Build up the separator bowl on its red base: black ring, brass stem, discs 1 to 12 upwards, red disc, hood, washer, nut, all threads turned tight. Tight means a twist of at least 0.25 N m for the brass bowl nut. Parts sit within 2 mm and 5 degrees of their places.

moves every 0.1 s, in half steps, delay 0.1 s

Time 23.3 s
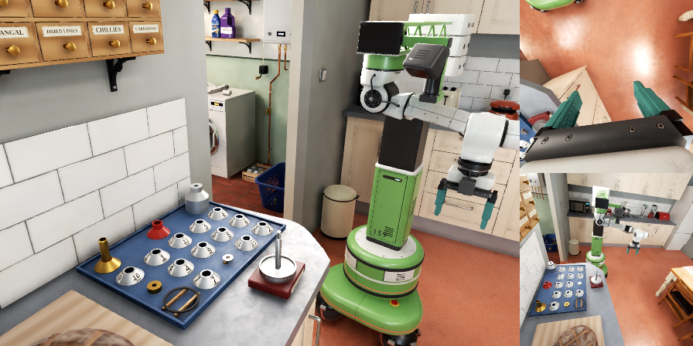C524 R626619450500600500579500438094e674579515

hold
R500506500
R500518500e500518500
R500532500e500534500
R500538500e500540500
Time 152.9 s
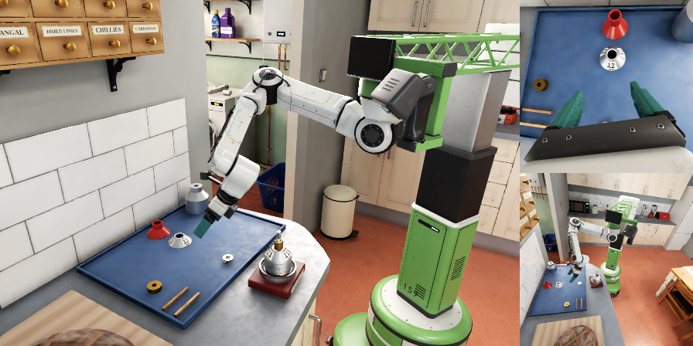C524 R453650490448584516529500596084e507555546

R412524551500498500500
R418526545
R440530531
R470534514
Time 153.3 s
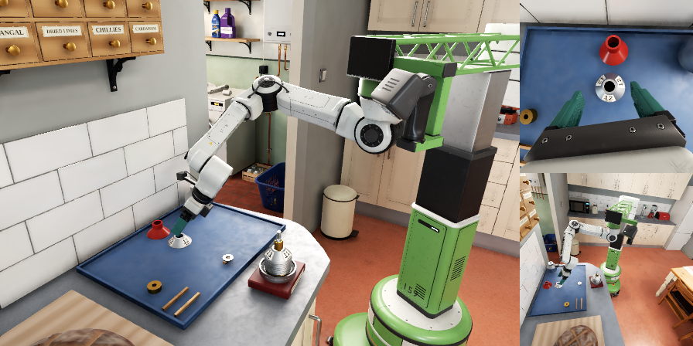C524 R437655500448584516528499596084e507560548

R491522504
hold
R500498500
hold
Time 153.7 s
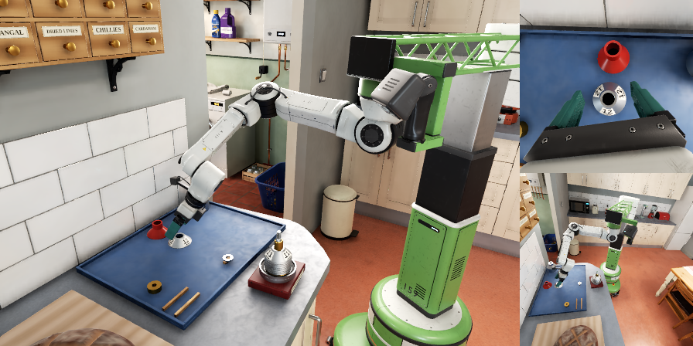C524 R433660502448584515528500596084e506565547

R500502500
R500514500
R500530500
R502536501
R502534501e496518495
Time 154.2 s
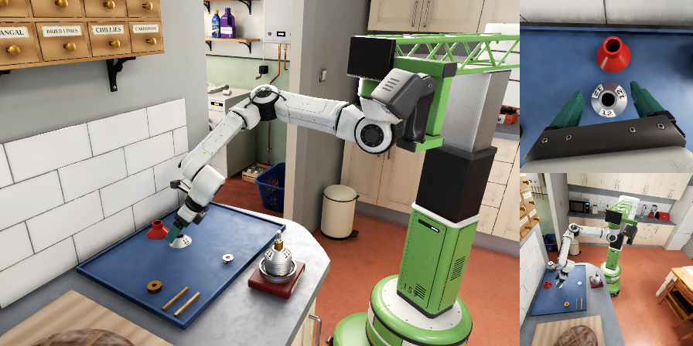C524 R433664502448584515528500596084e505567547

R502528501e496516495
R501522498e498512496
hold
hold
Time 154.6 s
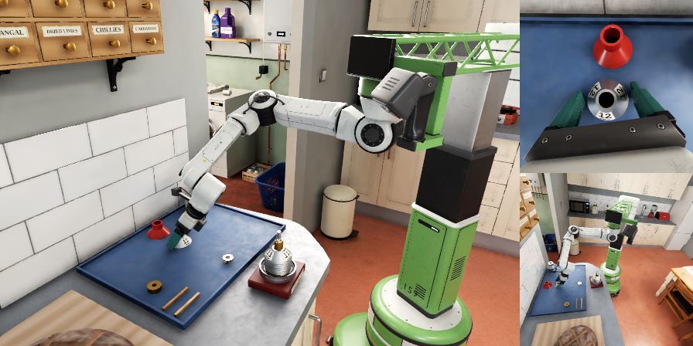C524 R433670502448584515528500596084e504571546

R500502500
R500502500500500500484
hold
hold
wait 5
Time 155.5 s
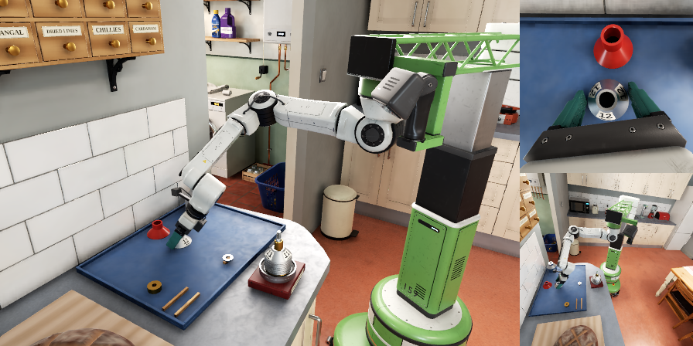C524 R433670502448584515528500596073e504571546

R502502501
hold
R502490501
R502470501
R511446493
R533428481
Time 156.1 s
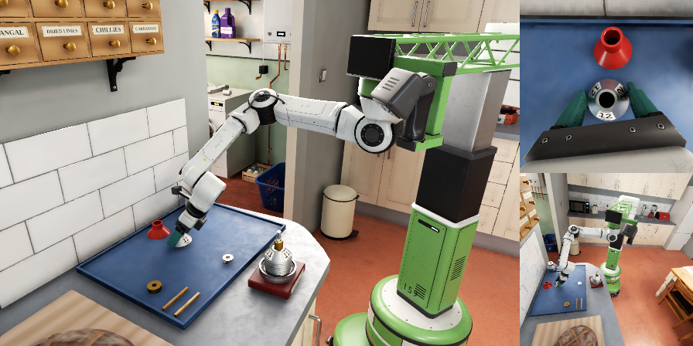C524 R433667502448584515528500596073e505569546

R557428469
R575440460e509442496
R584452453500502500500
R587454451
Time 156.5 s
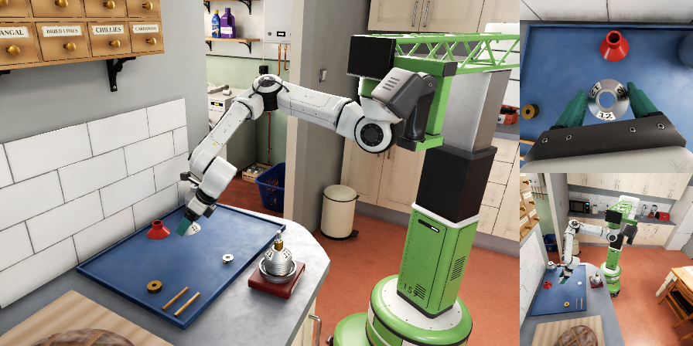C524 R444653496448584515528500596073e507557548

R587454451
R587454451501502498500
R587454451e496480481
R586456453e493494484
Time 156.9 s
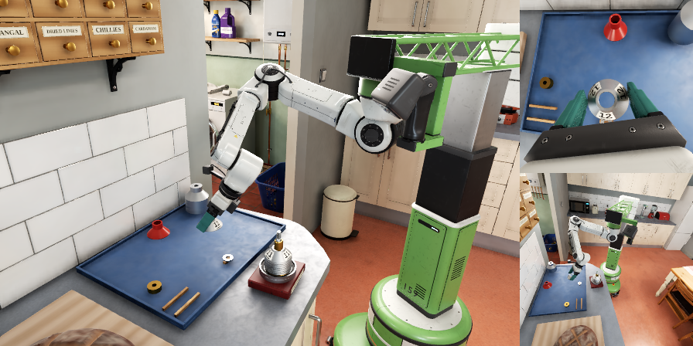C524 R462643486448584516529500596073e508549545

R586456453500502500500e489492476
R587456451e483498471
R587458451500502500500e477512462
R590464450
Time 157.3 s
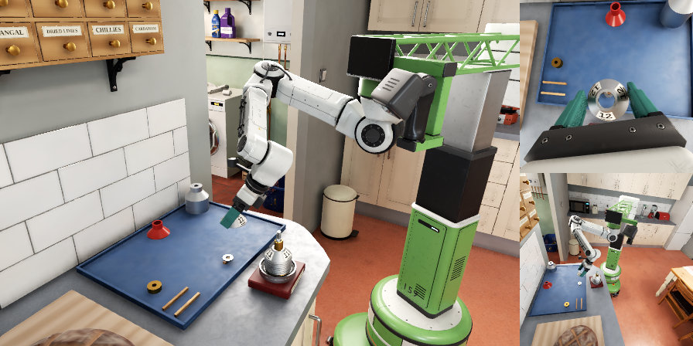C524 R481633475448584516530500595073e505547540

R591474449501502498500
R592486447
R584508453500502500500e468506397
R567534464e473518400
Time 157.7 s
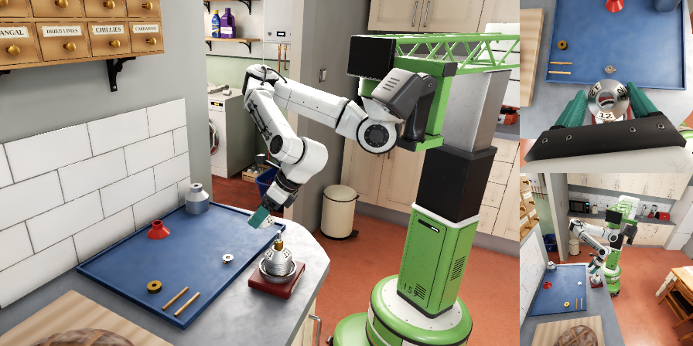C524 R501628465448584517531500595073e499549525

R542552479e477534431
R518554490
R504540498
R500518500
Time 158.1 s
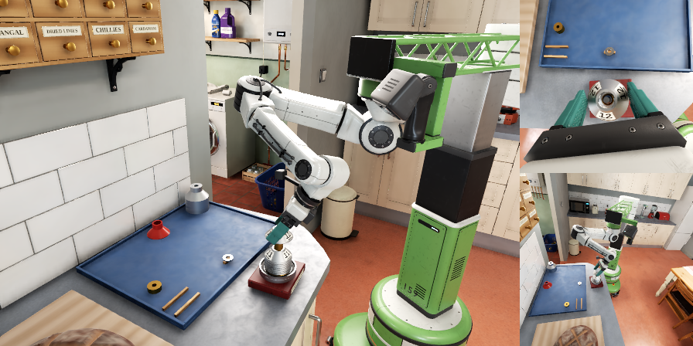C524 R510637459448584517532500595073e494555509

R500504500
hold
hold
R500512500
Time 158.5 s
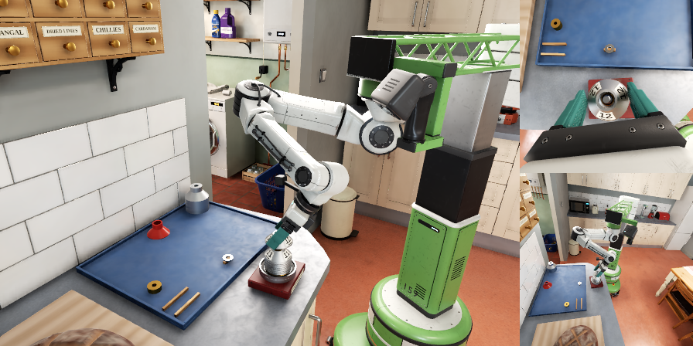C524 R510639459448584517532500595073e494557508

R500526500
R500536500
R500538500
R500532500
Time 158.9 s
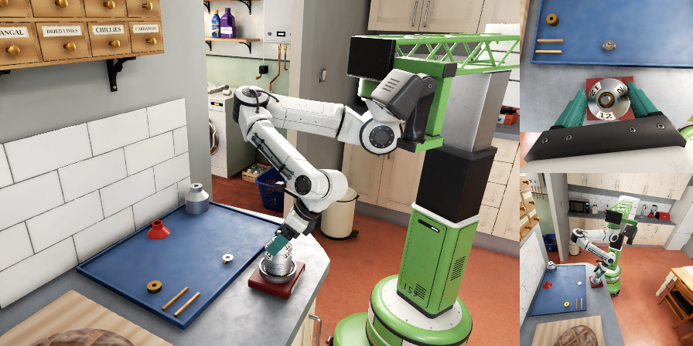C524 R510645459448584517532500595073e493561507

R500522500500500500511
hold
hold
hold
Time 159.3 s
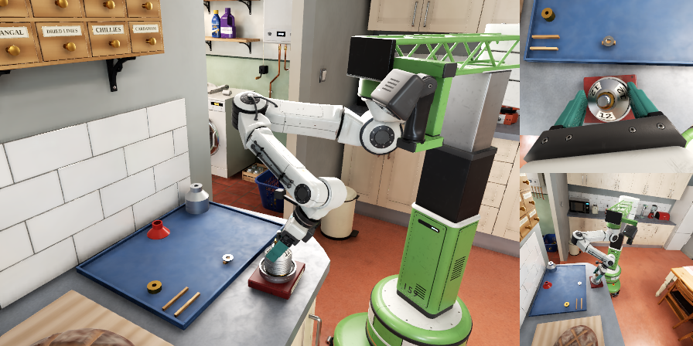C524 R510649459448584517532500595073e492565506

hold
R502500501
hold
hold
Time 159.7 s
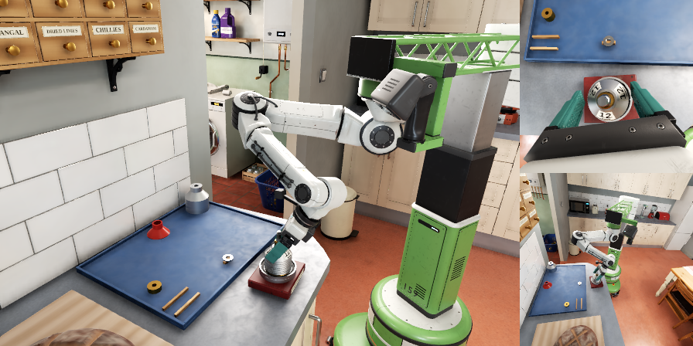C524 R510649459448584517532500595084e492565506

hold
R500478500500500500467
R497454501
R483432508
R464426520
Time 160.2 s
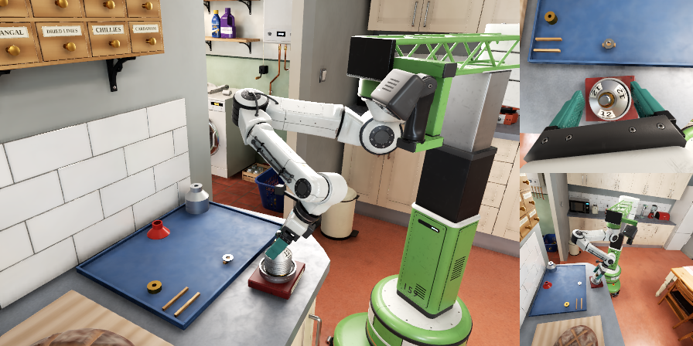C524 R510645459448584517532500595084e493561507

R439450537
R418486548e533464598
R406508552e533484591
R407516555e532494581
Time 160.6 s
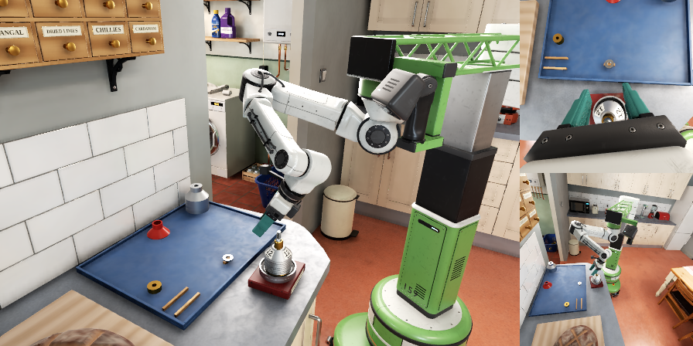C524 R498635466448584517532500595053e498550524

R407518555e531500571
R408518553e528504560
R408518553e525508551
R408518553
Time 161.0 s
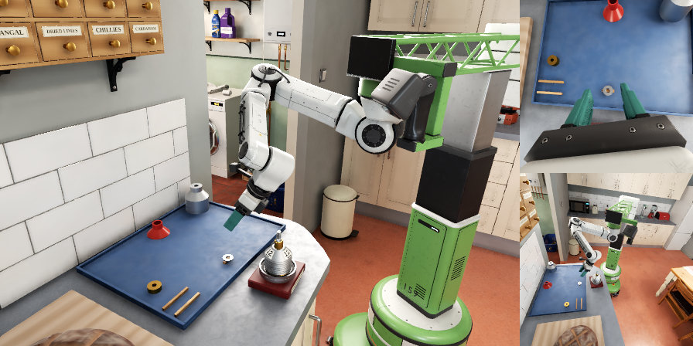C524 R478638478448584518532500595051e505549540

R408518553
R408518553
R408518553
R408518553
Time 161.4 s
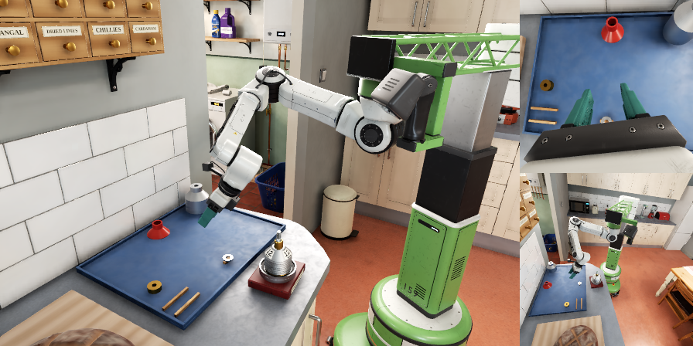C524 R458643489449584518532500595051e509553548

R408518553
R409518551
R407518550e492528497
R407518550
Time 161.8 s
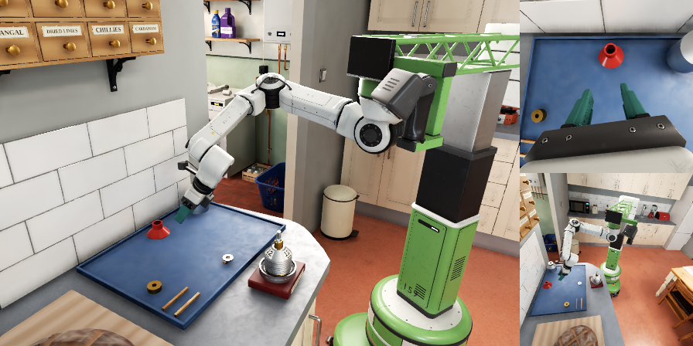C524 R438647501449584518532500595051e509559551

R409518551
R415520549
R439526533
R467530515
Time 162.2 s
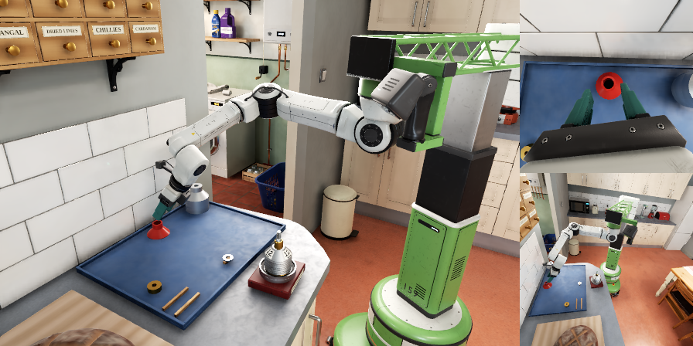C524 R418651512449584518532500595051e506567549

R486522503
hold
hold
hold
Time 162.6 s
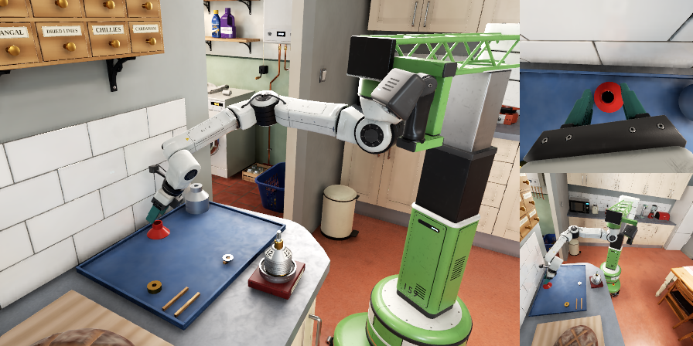C524 R413656514448584517532500595051e505572547

hold
R501512498
R501524498
R503528499
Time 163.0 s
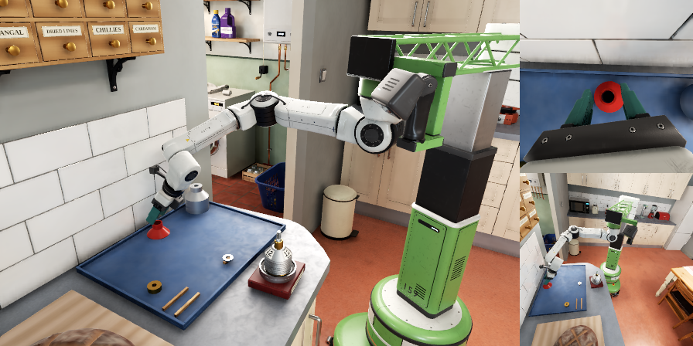C524 R414657514448584517532500595051e505572547

R502524501500502500500
R500522500
R500518500
R500510500
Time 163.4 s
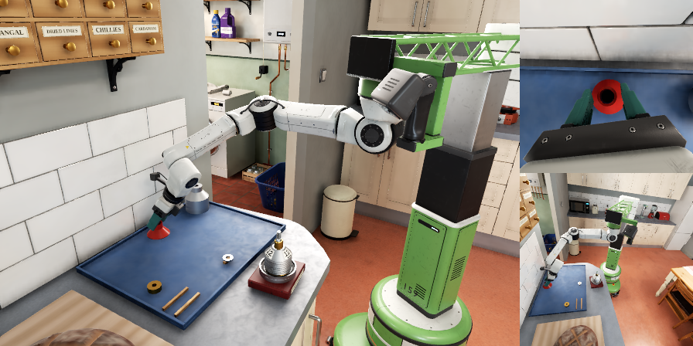C524 R414662514448584518533500595051e504575546

hold
R501500498
R503500499500500500460
R502500501500500500460
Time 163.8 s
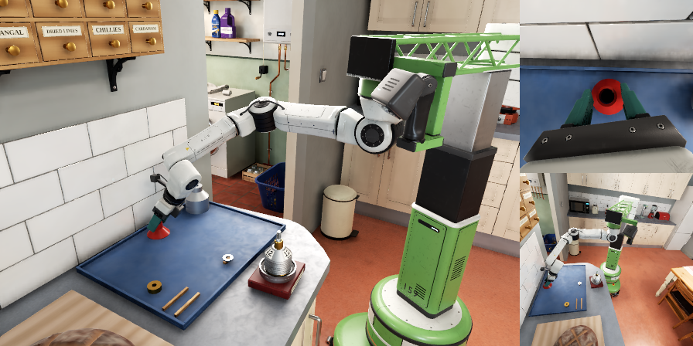C524 R414663514448584518532500595051e504576546

R500498500500500500460
R500498500
R500498500500500500460
hold
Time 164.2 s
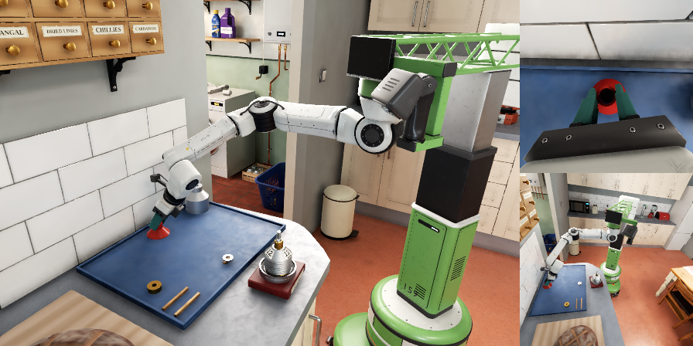C524 R414663514448584518532500595033e504576546

R500496500
R501478498
R505456496
R525438487
